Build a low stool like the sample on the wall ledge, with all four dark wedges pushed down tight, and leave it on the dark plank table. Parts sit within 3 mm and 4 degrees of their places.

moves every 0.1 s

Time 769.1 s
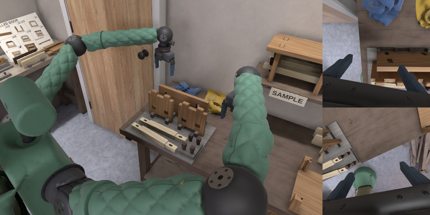C539 R574669434500600500570500429110e531602315 L503683562500600500570500429110e378647570

R498498500 L498499500
B500497502
B500488507
B500477515
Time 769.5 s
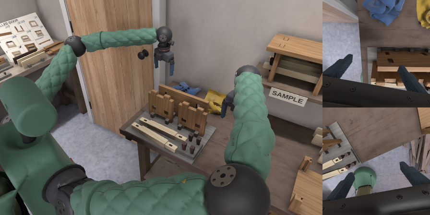C539 R575668436500600500571500430110e533602314 L502683562500600500571500430110e378647569

B500467521
B501459526
B501451531
B501447533
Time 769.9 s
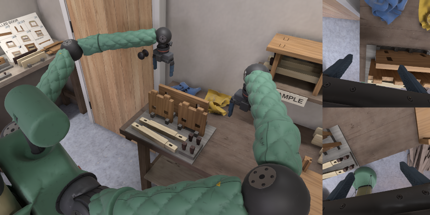C539 R583668438500600500576500435110e551602315 L502683559500600500576500435110e377647557

B501447533
B502449532
B501454529
B501461525
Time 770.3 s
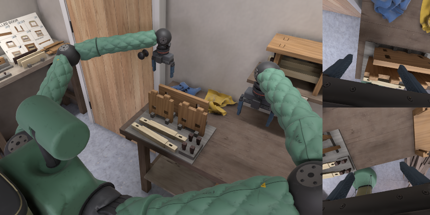C539 R595669443500600500582500443110e573602317 L501683555500600500582500443110e376647541

B500471518
B500481511
hold
hold
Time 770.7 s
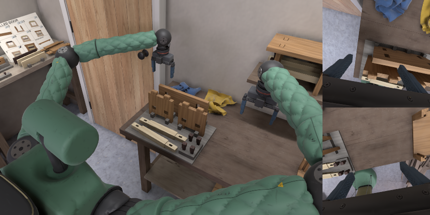C539 R597669444500600500584500446110e581602319 L501683553500600500584500445110e376647535

hold
hold
hold
L501498498
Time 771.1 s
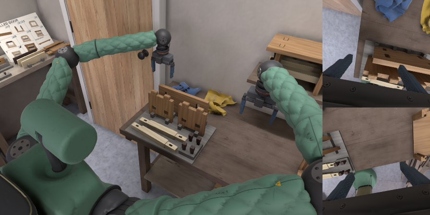C539 R597669445500600500584500446110e582602318 L501683554500600500584500445110e377647535

hold
hold
R497498501 L497499499
R494500504500497500500 L497500494500503499500
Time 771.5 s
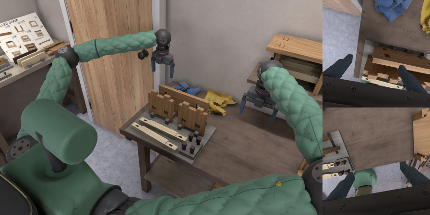C539 R597669445500600500584500446110e581602318 L501683553500600500584500445110e377647535

R490503508500493500500 L497502488500507498500
R483506514500487500500 L496505479501512496500
R477508520500483500500 L494507471501516495500
R473509523500481500500 L493507468501518495500
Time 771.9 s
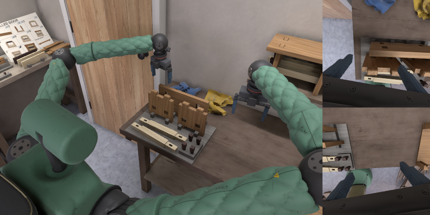C539 R590672452500600500593500464110e582602324 L499686543506600501571497430110e372650536

R473510523500481500500 L493508467500518494460e488510502
R474510523500481500500 L493508466500518494460
R474509523501481500460 L493507465501518494460
R474510524501480500460 L493507465501519495460
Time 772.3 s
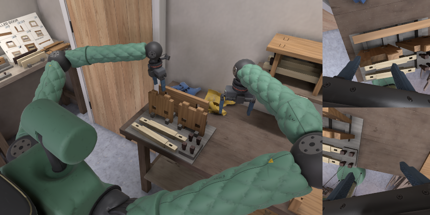C539 R579677462500600500600500493110e583601335 L497690529514599500549493413070e365654536

R474510523500480500460 L493507466500519495480
R474510523500481500460e505508536 L493508467500518494500
R473510524500481500460e511519536 L492508466500518494500
R474510523501481500476e509519535 L493507466500518495500
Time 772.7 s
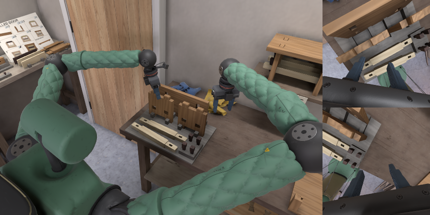C539 R569681472500600499598500518060e585604347 L494693516521598496526491404054e360659537

R474510523501481500500e503512536 L494508464501519495500
R475509523500481500500 L493507465501519494500
R474510523500480500500 L492507465500519494500e496512501
R474510523501481500500 L492508467500518495500
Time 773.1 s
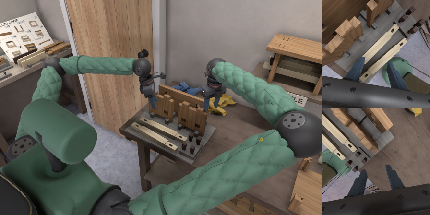C539 R557687483500600500587500549046e585607360 L491698500527596490494491401054e356663537

R474510523501481501500 L493508466501518495500
R474510523500480501500 L494512468501518494500
R474510523500480500500 L495518472500518494500
R475509523500482500500e497514537 L496528480500518495500
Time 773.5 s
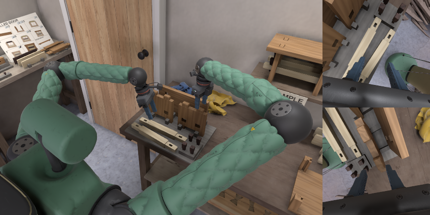C539 R548691492500600499572501570046e583609373 L489703488531594484470494405054e354669538

R476509522501482500500e504527536 L497539486501519495500
R482508517501486500500e509533529 L499546493501519495500e495534501
R489505510500491500500e508529522 L500547496500517495500e495534500
R494501504500495500500e505518514 L500539497500513496500e496529499
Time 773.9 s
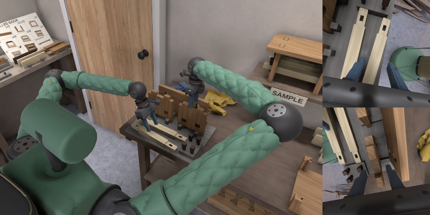C539 R540695501500600499555501584046e585619383 L488724485533591475443498418054e352682538

L500526498501509497500e497521500
L500511498501505498500
hold
hold
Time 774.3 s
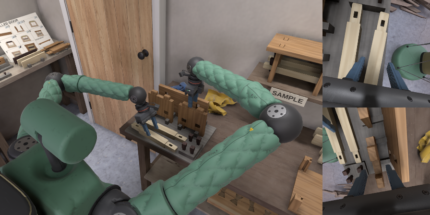C539 R539695501500600500554500584046e585620384 L488729484533591474438500422054e351687538

hold
hold
hold
R500498498 L500498498
R500497497 L500497498
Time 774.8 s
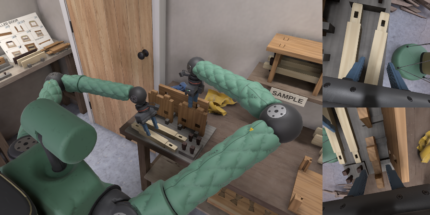C539 R540695501500600500554500584046e585620384 L488729485533591474438500422054e351687538

hold
hold
hold
R500505499 L500507499
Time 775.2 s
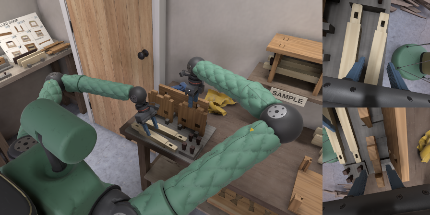C539 R540695500500600500554500584046e586620384 L488729484533591474438500421054e351687538

R500513499 L501516499
R500524499 L502523499
R500532499 L501524499
R501534498 L500518499
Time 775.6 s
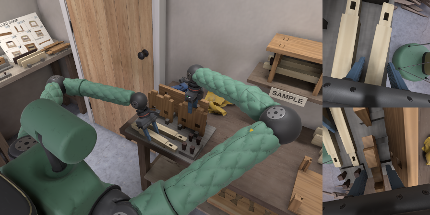C539 R540705501500600500554501584046e587623385 L489738484533591474438500422054e352692538

R501530498501500500500e505519511 L500510498
R500519499
R500510498 L500500498
R499504499
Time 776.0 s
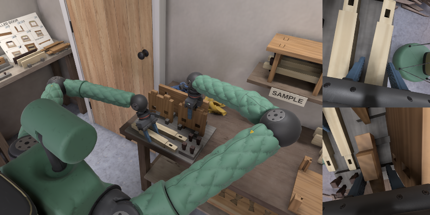C539 R540714500500600500554500584046e588627387 L489741484533591474438500421054e352694538

hold
R500499499
R500498499500500500460 L500499500500499500460
R500498499500500500460 L500498499501499500460
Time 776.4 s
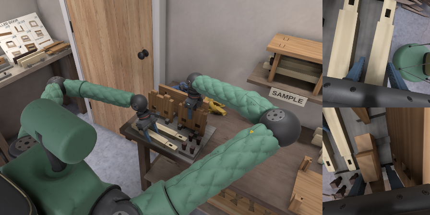C539 R540715500500600500554500584034e588627387 L489741484533591474439500421054e352694538

R500498499500500500460 L500498499501500500460
R500499498500500500477 L500499499500500500460
L500499499500500500464
hold
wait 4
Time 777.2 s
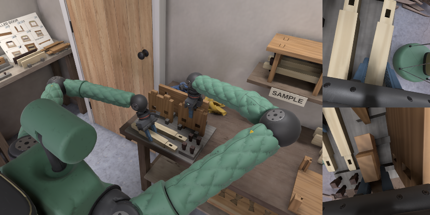C539 R540715500500600500554500584020e588627387 L489741484533591474439500421036e352693538

R500487499
R501475498500501500500 L500498499
R506467494500504500500 L499490499e500495501
R514467488500508500500 L498478500e500490501
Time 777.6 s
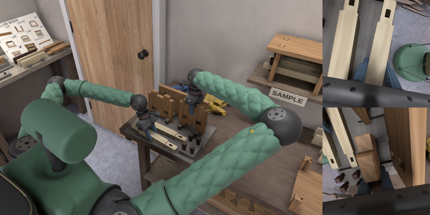C539 R541707500500600500556500583020e588624384 L489740484533591474439500421036e352692538

R526476481500513500500e508499479 L498462501e500484501
R535490475500517500500e512505474 L499452500e503480501
R541498472500520500500e513507471 L509454500e513481503
R541499472500520500500e512507471 L522466498e526487504
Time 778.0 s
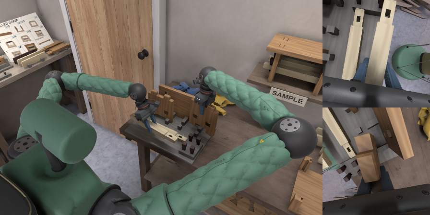C539 R555702490500600500574500567020e592623370 L490722485534591475439501421036e353683538

R539498472500519500500e510507472 L537482496500499500500e542494505
R539499472500519500500e509507472 L548493494e553499504
R539498472500520499500e508507472 L554499493500499500500e559501502
R538497472500520499500e508508474 L555499493500498500500e558502500
